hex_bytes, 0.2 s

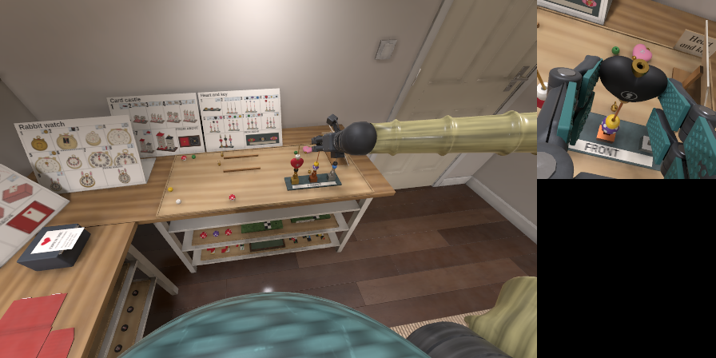R 203 421 604, -12 61 78, 99 2 14, 53. Base. Head -7 45. Camera 651, 0 71 71, 100 0 0

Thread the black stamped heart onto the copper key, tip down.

6DC8098E2800800800994800800800800800
